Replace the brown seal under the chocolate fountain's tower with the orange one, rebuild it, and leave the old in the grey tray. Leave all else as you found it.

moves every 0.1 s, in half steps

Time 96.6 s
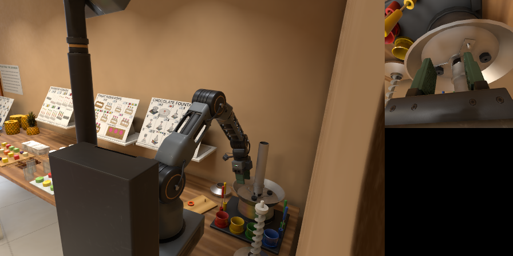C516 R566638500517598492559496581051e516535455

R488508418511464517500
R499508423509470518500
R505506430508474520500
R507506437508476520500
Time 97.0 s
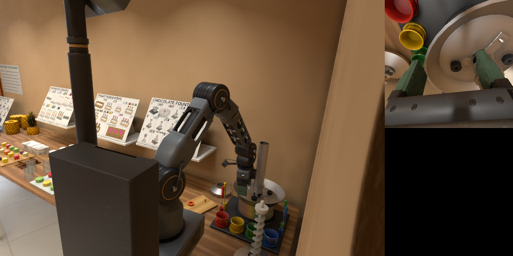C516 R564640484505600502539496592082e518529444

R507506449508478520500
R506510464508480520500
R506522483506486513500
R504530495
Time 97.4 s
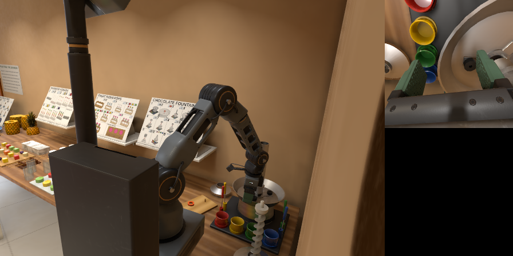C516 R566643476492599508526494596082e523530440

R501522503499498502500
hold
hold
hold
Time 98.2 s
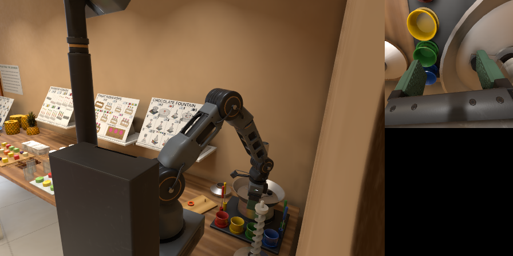C516 R570648472491599508525494597082e527534440

R507512509
R512512519
R505512529
R485512526
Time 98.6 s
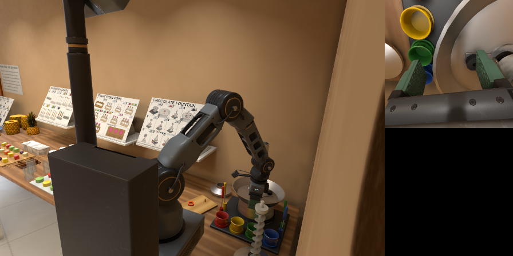C516 R571648475492599509526493596082e528535441

R471512511
R467510493
R474510478
R490510469
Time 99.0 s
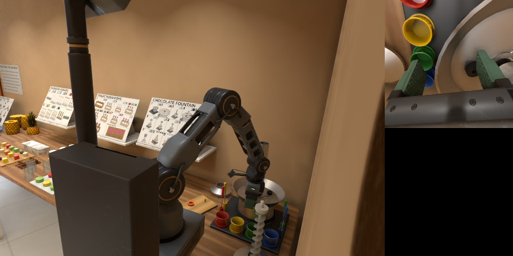C516 R567648475493599510526492596083e526533441

R508510471
R522510484
R524510504
R517510519495502502500
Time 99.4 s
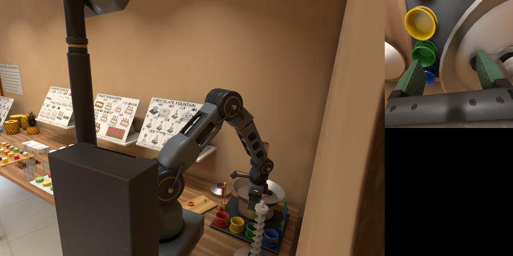C516 R570648473492599510525493597082e528534440

R500510525
R483510524
R471510511
R467510493
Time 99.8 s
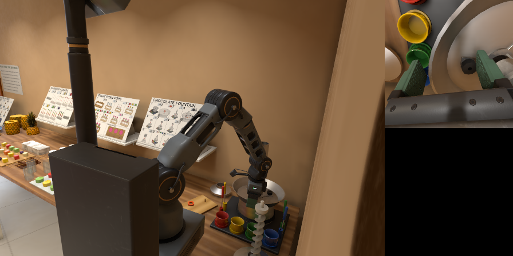C516 R569648477493599509526493596083e526534442

R475510474
R493510466
R511510474
R524510487
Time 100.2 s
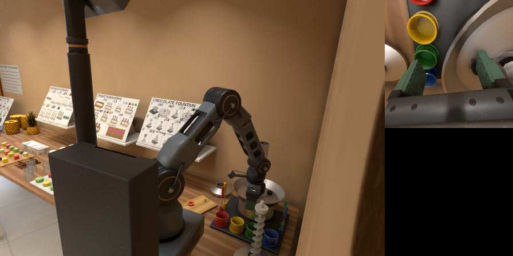C516 R568648473493599509525493597083e526533440

R524510504
R517510519
R499510527
R483510524
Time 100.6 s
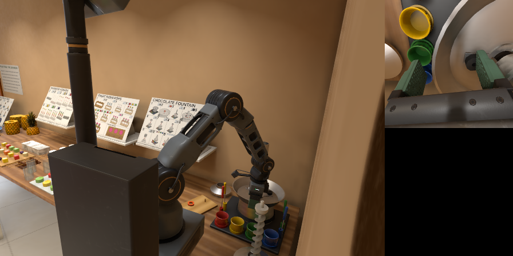C516 R571648475492599509525493596082e528535441

R470510509
R467510491
R477510475
R492510468
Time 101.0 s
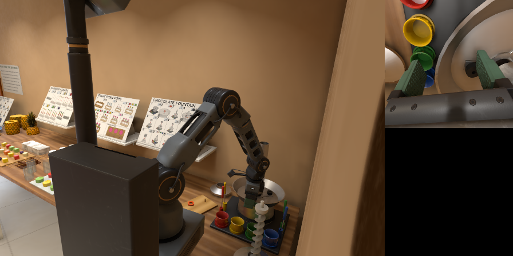C516 R567648475493599509526493596083e525533441

R512510472
R522510484
R524510504
R516510520
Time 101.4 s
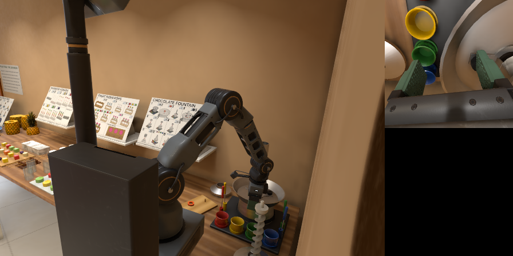C516 R570648473492599509525493597082e527534440

R499508527
R483508524
R470510509
R467510491
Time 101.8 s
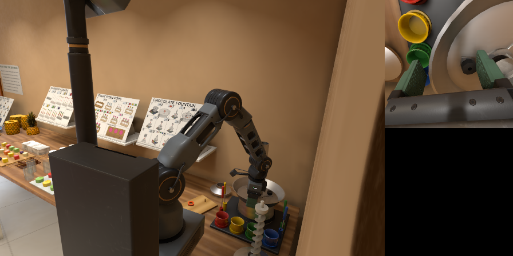C516 R569648477493599509526493596083e526534442

R477510475
R492508468
R512508472
R524508485
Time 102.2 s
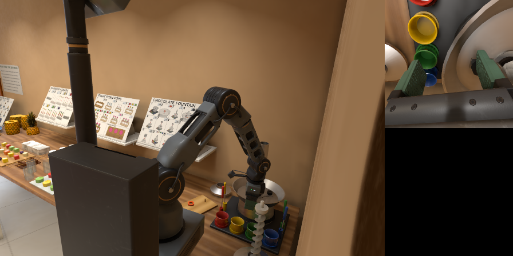C516 R568647472493599509525493597083e526533440

R523510506
R516510520
R499510527
R483510524
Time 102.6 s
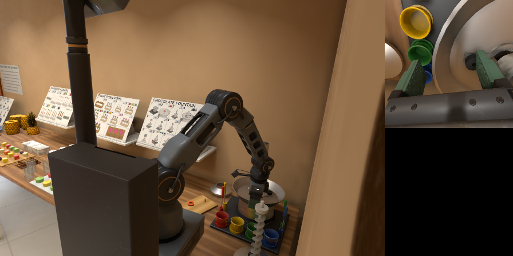C516 R571647475492599509526493596082e528535441

R470510509
R465510490
R477510475
R492510468
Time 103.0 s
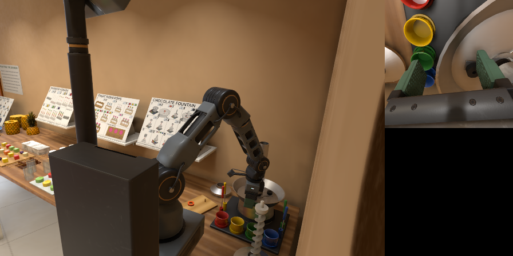C516 R567647475493599509526493596083e525533441

R511510474
R524510485
R524510504
R516510520
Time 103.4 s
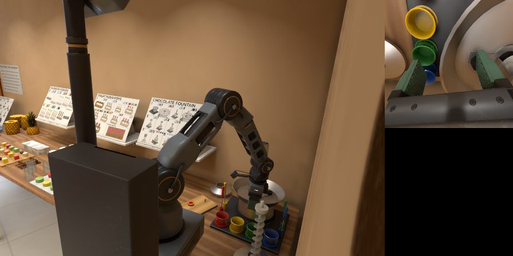C516 R570647473492599509525493597082e527534440

R499510527
R483510524
R474512508
R472512490
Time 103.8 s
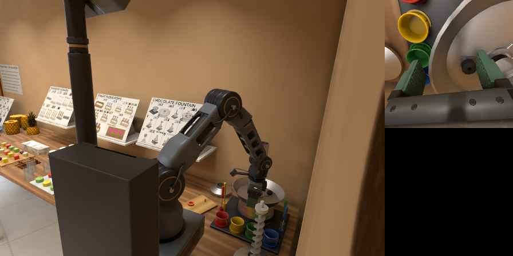C516 R570647477493599509526493596083e526534442

R477510486
hold
hold
hold
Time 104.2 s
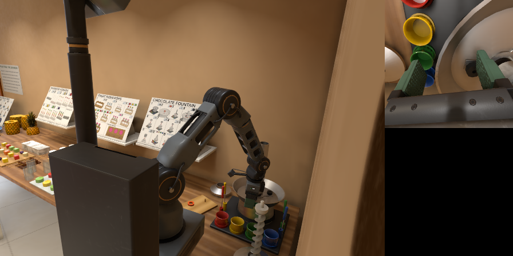C516 R568647476493599509526493596083e526533441

R493510485
R495510473
R507510473
R520510486
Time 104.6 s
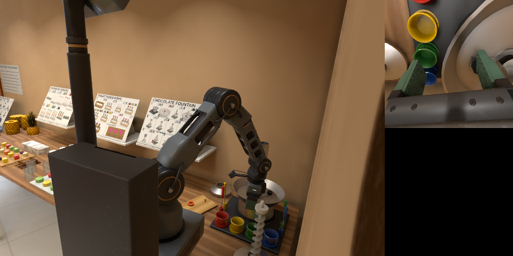C516 R568647472493599509525493597083e526533440

R523512506
R517512519
R499512527
R481510525
